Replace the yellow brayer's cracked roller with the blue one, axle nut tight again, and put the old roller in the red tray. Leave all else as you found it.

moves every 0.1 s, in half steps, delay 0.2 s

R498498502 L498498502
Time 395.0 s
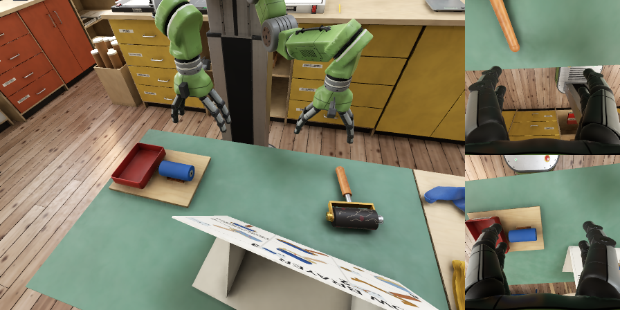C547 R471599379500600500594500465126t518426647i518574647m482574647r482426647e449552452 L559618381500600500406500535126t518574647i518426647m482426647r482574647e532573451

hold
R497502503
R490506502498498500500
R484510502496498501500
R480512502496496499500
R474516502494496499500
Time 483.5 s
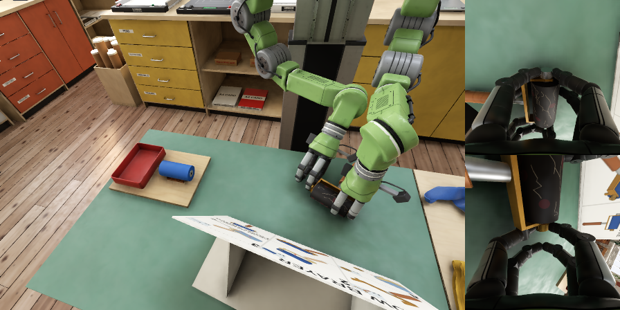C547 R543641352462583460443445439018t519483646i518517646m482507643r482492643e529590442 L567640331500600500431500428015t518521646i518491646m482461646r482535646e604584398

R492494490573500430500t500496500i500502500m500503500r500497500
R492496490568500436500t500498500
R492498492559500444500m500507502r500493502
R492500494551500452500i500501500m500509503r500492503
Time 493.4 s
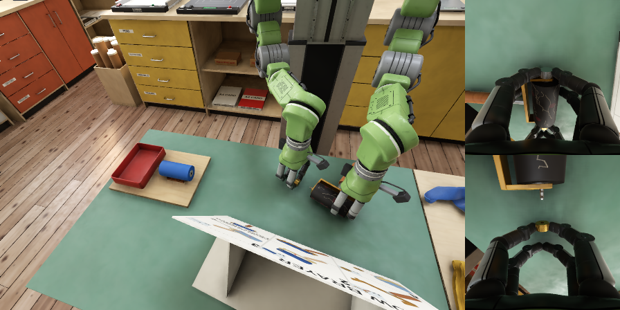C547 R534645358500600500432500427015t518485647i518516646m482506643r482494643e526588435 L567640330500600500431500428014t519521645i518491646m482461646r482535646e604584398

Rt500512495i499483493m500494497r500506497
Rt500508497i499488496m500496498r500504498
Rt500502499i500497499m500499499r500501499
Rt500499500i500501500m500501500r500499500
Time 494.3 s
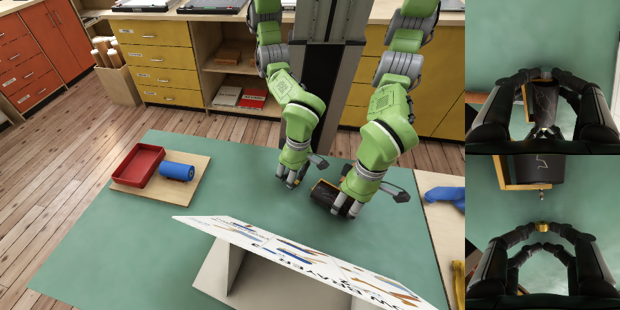C547 R534645358500600500432500427020t519482647i518518647m482508643r482492643e526588435 L567640330500600500431500428014t519521645i518490646m482461646r482535646e604584398

Rt499484500i500516500m500522503r500478503
Rt499489500i500512500m500518502r500482502
Rm500512501r500488501
hold
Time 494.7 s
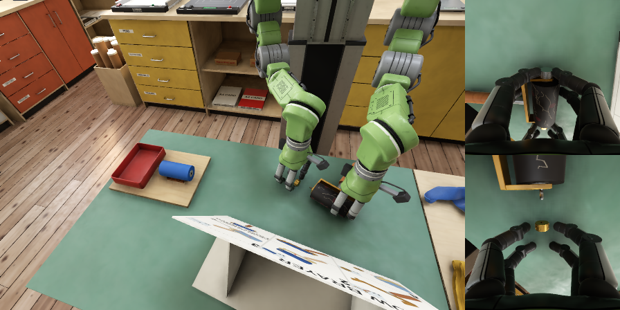C547 R534645358500600500432500427046t519468647i518531647m482526646r482474646e526588435 L567640330500600500431500428014t519521645i518491646m482461646r482535646e604584398

Rm500503500r500497500
hold
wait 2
R500496502
R502484502
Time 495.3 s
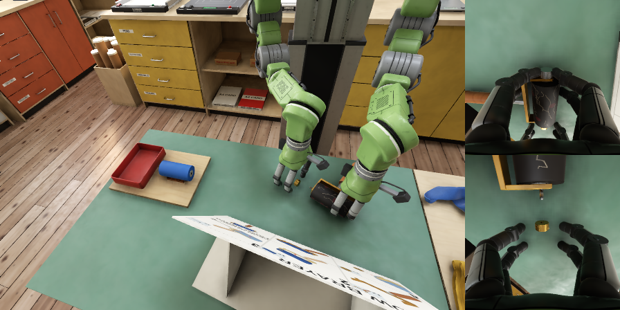C547 R534645358500600500432500427054t518465647i518535647m482535647r482465647e526588435 L567640330500600500431500428014t519521645i518491646m482461646r482535646e604584398

R502472500
R503464497502500500500
R508462490507500494500
R515472476515500486500
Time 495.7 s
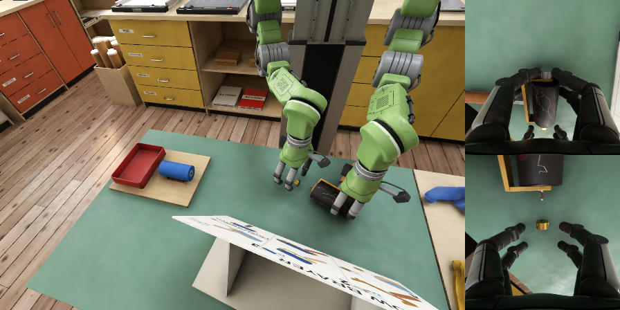C547 R535641358500600499432500427054t518465647i518535647m482535647r482465647e526586434 L567640330500600500431500428014t519521645i518491646m482461646r482535646e604584398

R519482465520500481500
R522488462522500479500
R522492462524500478500
R524494462524500478500
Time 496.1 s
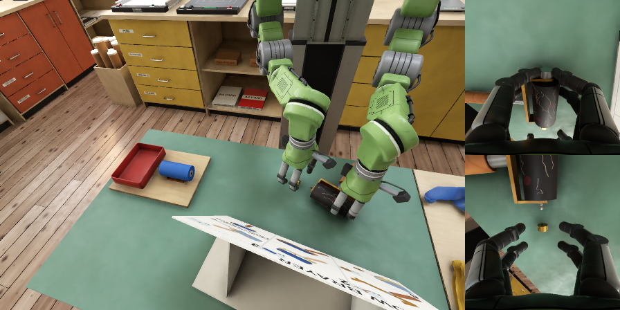C547 R538635353511599511433515428054t518465647i518535647m482535647r482465646e526579420 L567640330500600500431500428014t519521645i518490646m482461646r482535646e604584398

R521494465520500479500
R516494472515500482500
R512494481510500488500
R506496492505500495500
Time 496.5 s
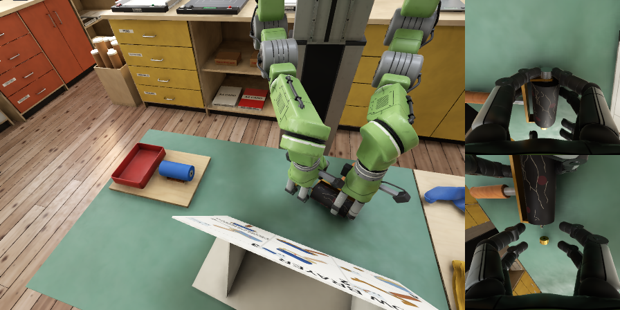C547 R543634345525593528437538432054t518465647i518535647m482535647r482465646e525571403 L567641330500600500431500428014t519521645i518490646m482461646r482535646e604584398

R502498500502500498500
hold
hold
hold
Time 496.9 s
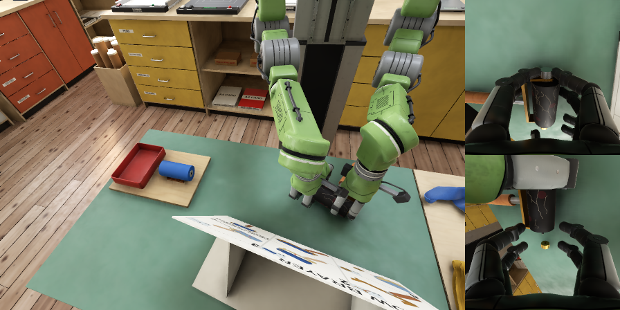C547 R545634343529590532439543434054t518465647i518535647m482535647r482465646e525570400 L567640330500600500431500428014t519521645i518491646m482461646r482535646e604584398

R509500496 Le499490496
R516504490
R524508487
R528512486
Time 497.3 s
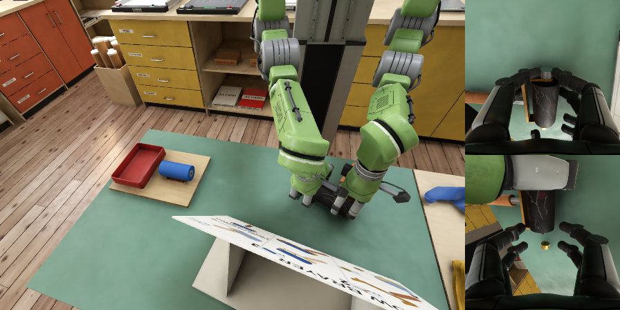C547 R546634342530590532439543434054t518465647i518535647m482535647r482465646e526569399 L567640331500600500431500428014t519521645i518491646m482461646r482535646e604582398

R525512490
R518514496
R513514501
R509514504
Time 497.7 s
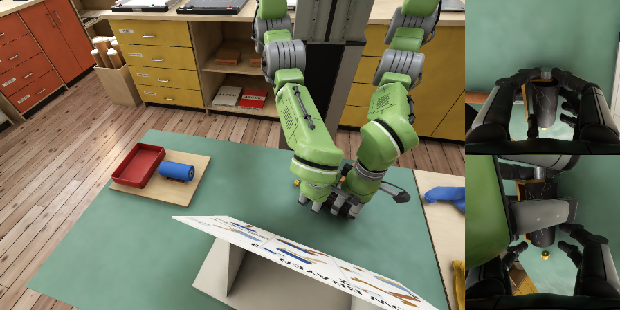C547 R551637339529590532439543434054t518465647i518535647m482535647r482465646e528570396 L567640330500600500431500428014t519521645i518490646m482461646r482535646e604583398

R507512505
R505508503
R503504503
hold
